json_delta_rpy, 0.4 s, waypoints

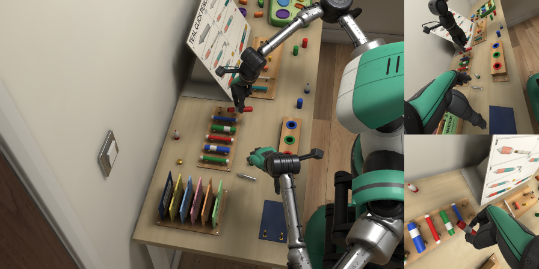R 522 -193 88, -11 42 -90, 48 -77 -42, 4, tips 15 34 124, 15 62 125, 7 45 62, -10 43 56, -22 42 50. L 389 86 137, 0 0 -100, -49 87 0, 96, tips 15 12 123, 21 -106 124, 4 -106 125, -13 -107 122, -28 -104 102. Base. Camera 352 859 1298, 18 -60 -78, -98 -21 -6

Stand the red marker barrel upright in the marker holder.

{"right": {"position": {"x": -38.7, "y": 28.4, "z": 9.3}, "rotation": {"roll": 18.0, "pitch": -7.8, "yaw": 17.7}, "grip": 0.00, "thumb": {"thumb_x": 1.7, "thumb_y": 15.4, "thumb_z": -5.2}, "index": {"index_x": 2.9, "index_y": -15.4, "index_z": -5.9}, "middle": {"middle_x": 0.0, "middle_y": 0.1, "middle_z": 0.0}, "ring": {"ring_x": -0.1, "ring_y": 0.2, "ring_z": -0.1}, "little": {"little_x": 0.4, "little_y": 0.0, "little_z": -0.1}}, "left": {"position": {"x": 0.1, "y": 0.0, "z": 0.0}}}
